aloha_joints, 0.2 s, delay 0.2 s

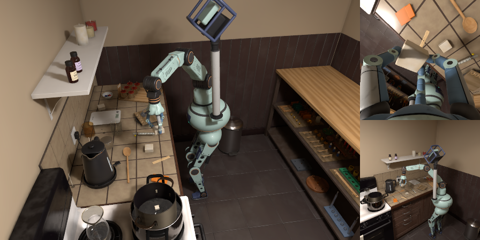R joints -56 35 61 1 76 129, 339 524 1168, -3 12 -99, 28 -95 -13, 44, tips 0 -50 148, 15 13 147, -15 13 147. Torso joints 315. Base. Camera 328 1704 2034, -8 -81 -57, -99 11 -2
[-0.976, 0.615, 1.072, 0.025, 1.321, 2.256, 0.31, 0.000, -0.050, 0.148, 0.015, 0.013, 0.147, -0.015, 0.013, 0.147, 0.315, 0.000, 0.000, 0.000]

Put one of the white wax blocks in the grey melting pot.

[-0.978, 0.627, 1.055, 0.035, 1.310, 2.344, 0.21, 0.000, -0.031, 0.145, 0.011, 0.001, 0.143, -0.011, 0.001, 0.143, 0.315, 0.000, 0.000, 0.000]
